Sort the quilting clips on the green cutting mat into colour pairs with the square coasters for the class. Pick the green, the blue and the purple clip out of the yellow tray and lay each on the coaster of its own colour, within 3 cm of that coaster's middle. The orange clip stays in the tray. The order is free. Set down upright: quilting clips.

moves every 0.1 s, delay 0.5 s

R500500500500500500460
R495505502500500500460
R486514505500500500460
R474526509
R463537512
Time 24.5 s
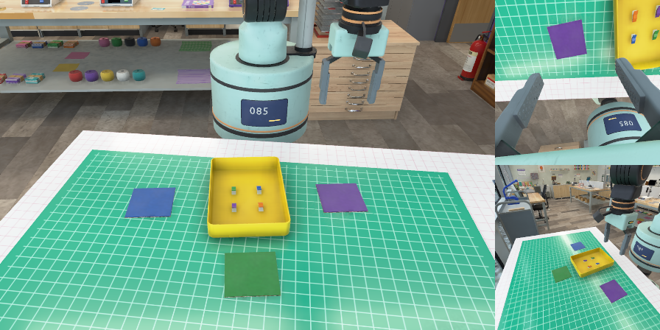C535 R547576413500600500400500496080e521475493

R456546514500500500460
R452550516500500500477
R452553516
R452554516
R454556515
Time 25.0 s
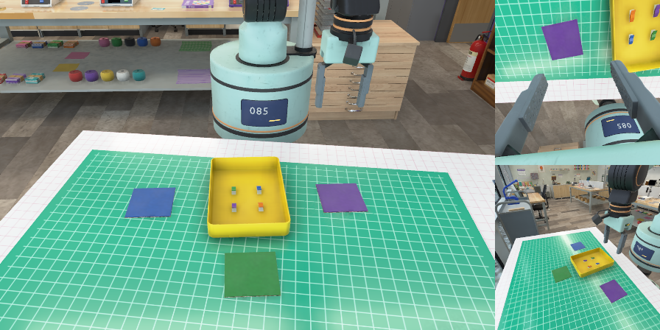C535 R542582415500600500400500496043e519475493

R456558515500501500500
R460560513
R464563513
R470563510
R477561508
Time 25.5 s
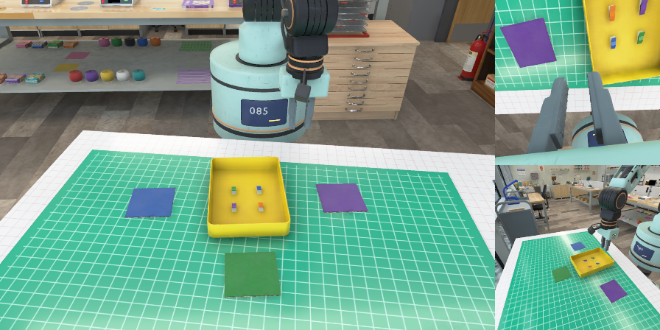C535 R524602420500600501400500496020e512478488

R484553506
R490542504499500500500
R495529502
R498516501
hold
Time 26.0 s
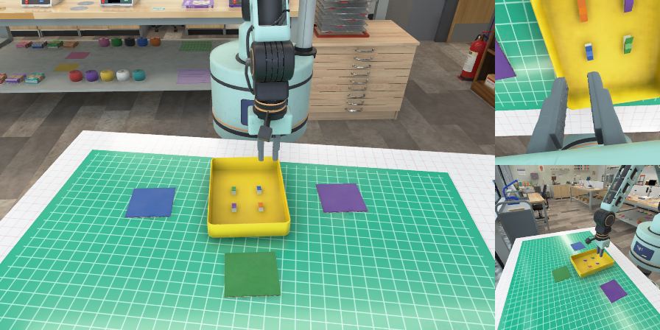C535 R510628425500600501400500497020e506487477

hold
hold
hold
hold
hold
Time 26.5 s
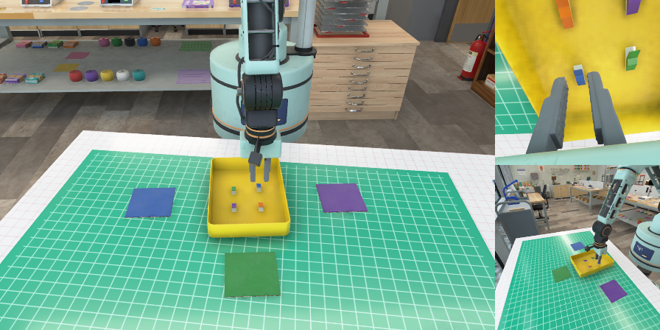C535 R508637425500600500400500497020e505494471

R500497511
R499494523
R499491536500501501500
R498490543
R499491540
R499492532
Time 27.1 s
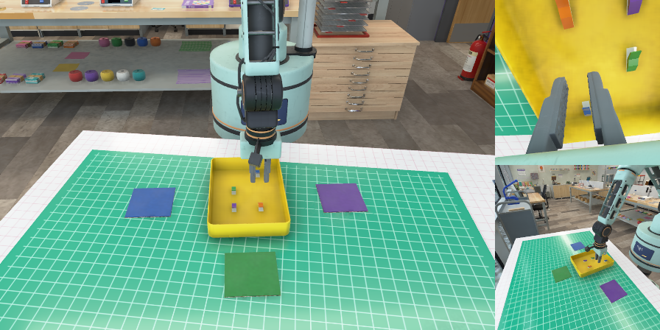C535 R508637426500600500400500497020e505494471

R499495521
hold
hold
hold
hold
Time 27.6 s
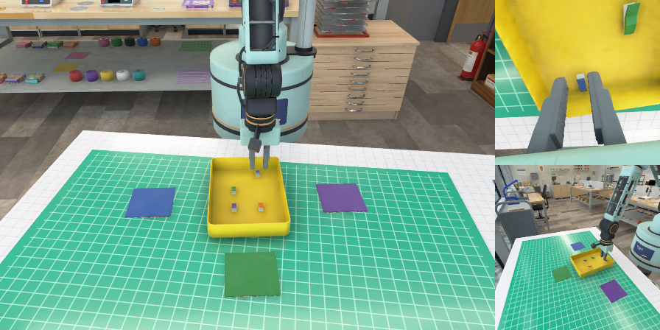C535 R508635438499600500400499498020e506487478

R500509501
R500519501500499499500
R500527501
R499527501
R500522501
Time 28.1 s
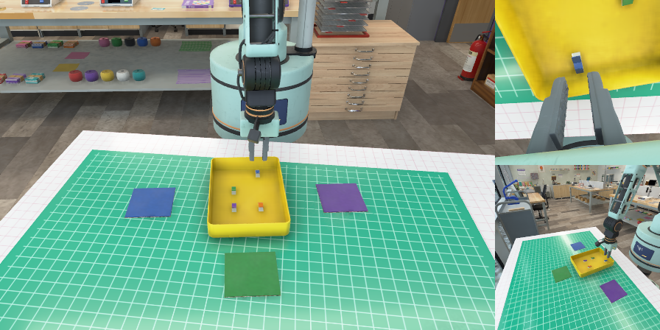C535 R508634442499600500400499498020e506486479

R500517501
hold
hold
hold
hold
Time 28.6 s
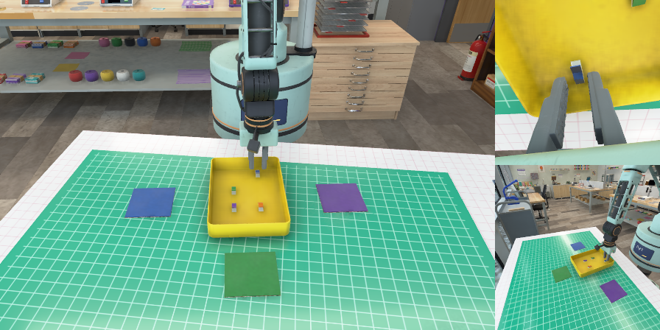C535 R508642442500600500400500497020e506492473

hold
R500500501500500500480
hold
hold
R500500500
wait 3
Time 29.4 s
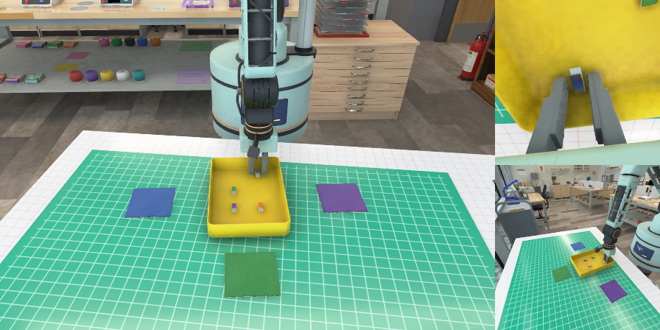C535 R508645443500600500400500497020e506494471

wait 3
R500487500
R498475500
R491461497
R480455493
R464463485
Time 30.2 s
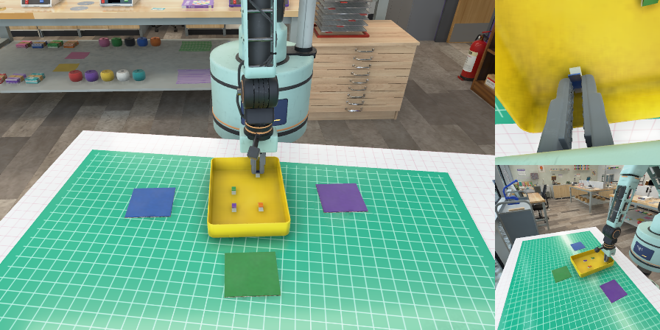C535 R508645442500600500400500497009e506494471

R450475479
R440487475
R435494473
R434498472
R433499472
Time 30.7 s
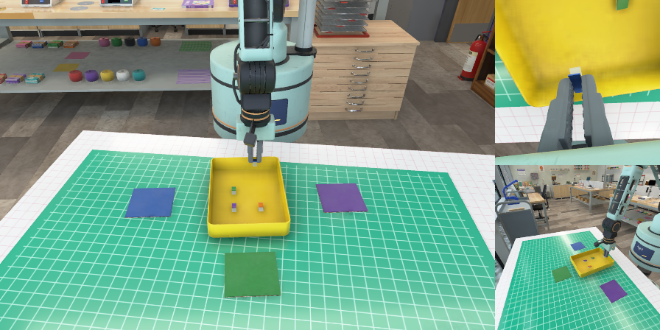C535 R503632441500600500400500497009e502486480

R433500472
R433500472
R433502472
R435506473
R441514475
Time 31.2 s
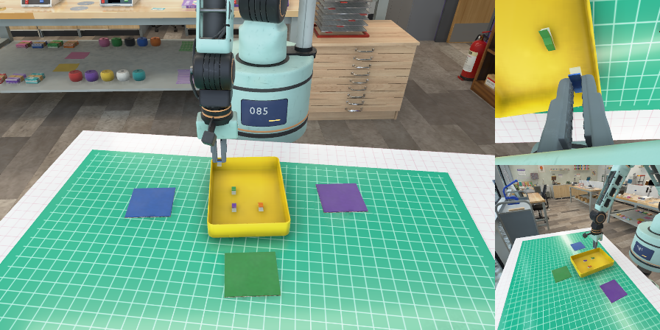C535 R477629429501600500400501497009e487489480

R450522479
R465526486
R478525492
R490518496
hold
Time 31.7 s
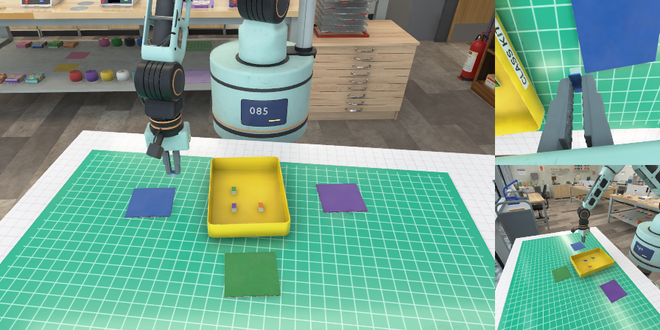C535 R455631420501600500400501497009e473498478

hold
hold
hold
hold
R500504501
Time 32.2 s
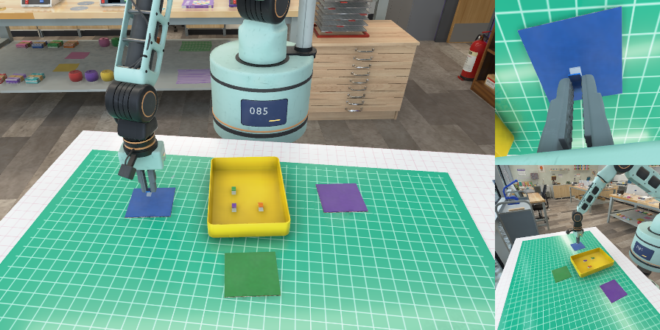C535 R446639416500600500400500497009e467507475

R500509501
R500512500
R500513500
R500510500
R500508500
R500505500
R500503500500500500511
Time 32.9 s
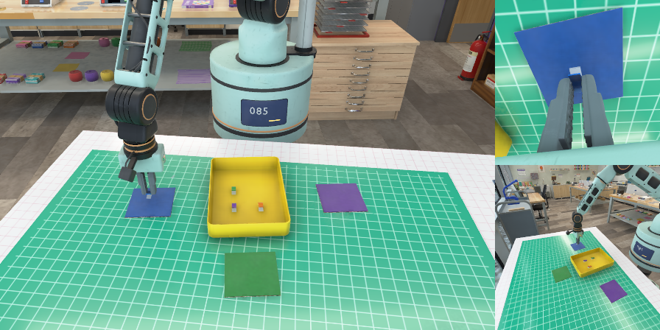C535 R446641417500600500400500497009e467509474

hold
hold
hold
hold
hold
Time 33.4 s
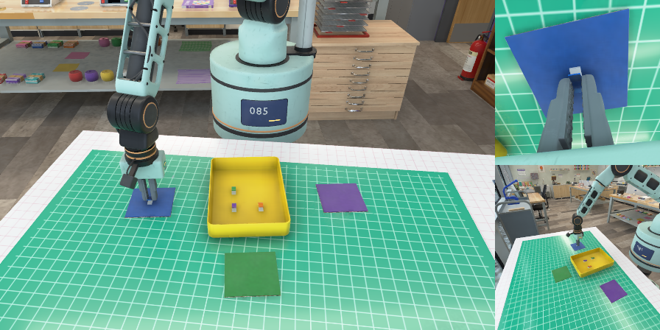C535 R446645416500600500400500497009e466511473

R501487500e499492506
R503475501
R514461503
R528456507
R545463510
R558474512
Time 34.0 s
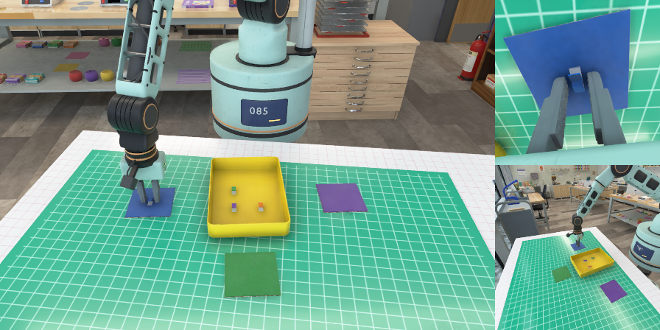C535 R446644416501600500400501497020e466511473

R567486514
R570493514
R571498515500501501500
R570501515
R565508514
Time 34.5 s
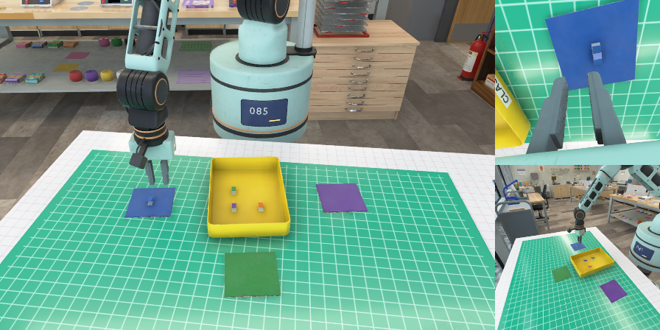C535 R457631418500600500400500497020e473499478

R556515512
R539521509
R524523506
R511517503
R505510501
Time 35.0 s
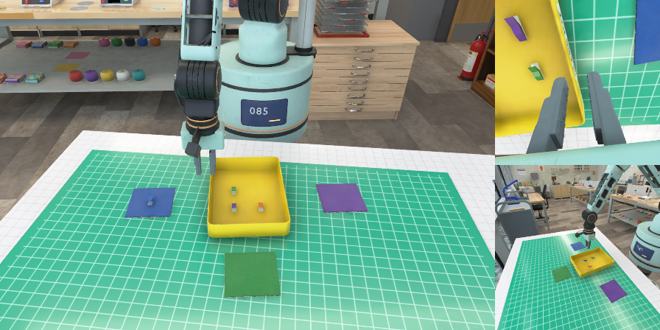C535 R485631424499600500400499498020e489492477

hold
hold
hold
hold
R500506501500499499500
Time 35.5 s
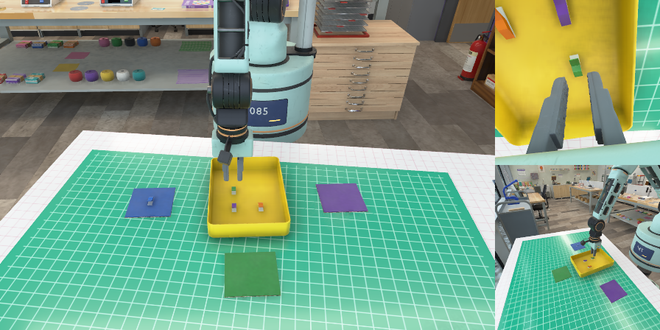C535 R493637426499600500400499498020e496494473

R500512501500498499500
R499517501
R500517500
R500515500
R500511500
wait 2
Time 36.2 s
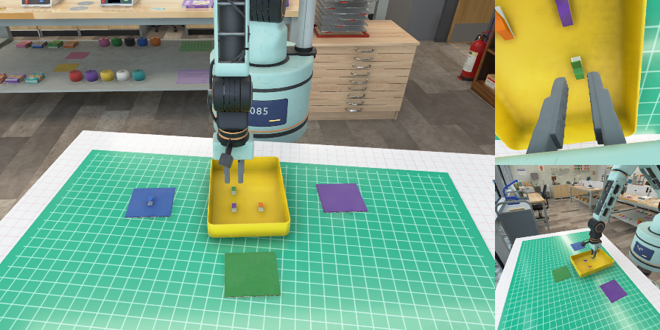C535 R493640426500600500400500496020e495497471

R500501500
hold
hold
R500500500500500500480
hold
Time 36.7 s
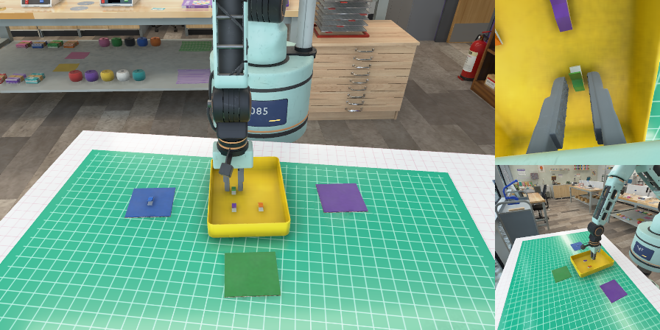C535 R493644426500600500400500496020e494500469

hold
hold
hold
hold
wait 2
R500486500
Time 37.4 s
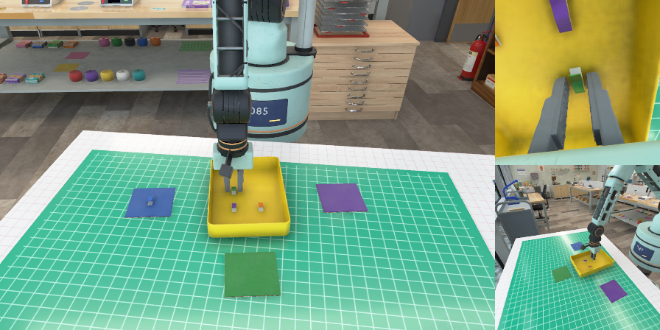C535 R493645426500600500400500496009e494500469

R501473498
R502460486
R505456472
R508464454
R510475441
R512487433
R512494428
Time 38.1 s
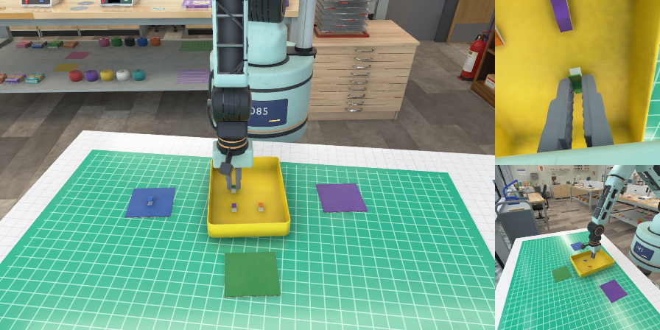C535 R493641425500600500400500496009e495496471

R513498427
R513500427
R513502427
R512506428
R511514435
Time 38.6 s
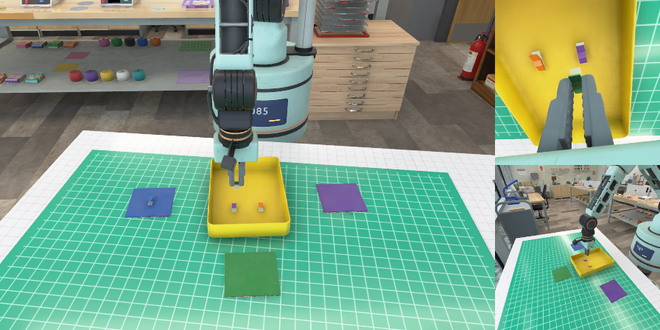C535 R496630406500600500400500496009e497500468

R509522445
R507526462
R504526477
R502519489
hold
